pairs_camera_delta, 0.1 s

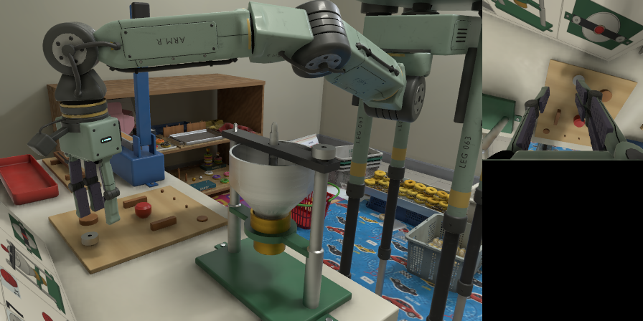R -225 75 625, 2 94 35, -81 -20 55, 46. Camera 1158, 1 -95 -31

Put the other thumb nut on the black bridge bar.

position x=-25 y=+9 z=+19 rotation rx=-2.0 ry=-6.7 rz=-0.7
